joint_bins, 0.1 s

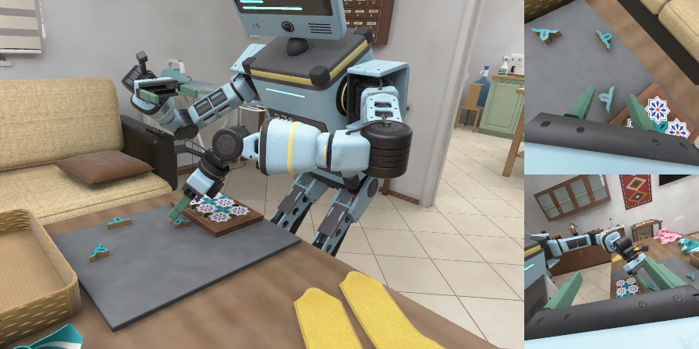R joints 77 29 -22 103 -63 71 -41, 506 -79 283, -8 99 -7, 100 7 -6, 110. L joints 111 43 -87 100 -105 51 11, 606 120 59, 38 -44 -81, -75 -66 0, 58. Torso joints 329. Base. Camera 975 820 442, -62 -70 -35, -76 65 6

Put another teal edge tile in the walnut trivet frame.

128 128 128 128 128 128 128 255 127 127 128 126 129 127 127 141 128 128 128 128
